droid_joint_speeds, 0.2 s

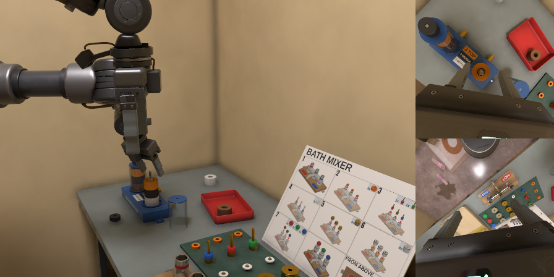R joints 144 -4 -139 90 -35 53 -173, 525 -50 427, 0 0 -100, 0 100 0, 110. L joints 92 -12 108 113 52 -24 50, 477 533 155, 26 37 -89, 81 -58 0, 64. Torso joints 844. Base. Camera 630 -770 623, 2 96 -27, 100 -3 -2

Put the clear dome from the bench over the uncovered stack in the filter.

[-0.01, -0.01, 0.00, -0.01, 0.00, 0.00, 0.00, 0.00, 0.16, -0.04, -0.04, -0.11, 0.16, 0.36, 0.01, 0.31, 0.001, 0.000, 0.000, 0.00]
